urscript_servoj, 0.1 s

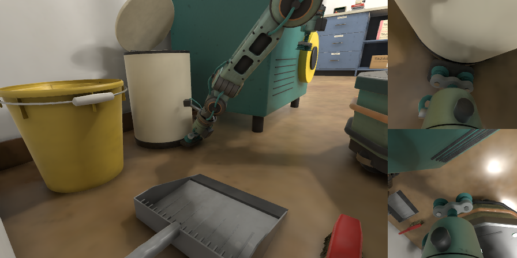R joints 135 -5 39 117 24 -15 -143, 444 -31 332, 10 6 -99, -25 -97 -8, 40. L joints 72 11 30 40 11 5 151, 729 273 24, 59 3 -81, 3 -100 -1, 40. Torso joints 63. Camera 247 814 309, 62 -72 -32, -76 -64 -4
servoj([2.3616, -0.0835, 0.6757, 2.0404, 0.4221, -0.2636, -2.4903]) # right
rq_move(0) # right
servoj([1.2560, 0.1874, 0.5254, 0.6985, 0.1860, 0.0806, 2.6370]) # left
rq_move(0) # left
set_torso([0.063])

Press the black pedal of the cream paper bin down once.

servoj([2.3617, -0.0833, 0.6757, 2.0379, 0.4223, -0.2679, -2.4912]) # right
servoj([1.2020, 0.1696, 0.5260, 0.6246, 0.1714, 0.0611, 2.6330]) # left
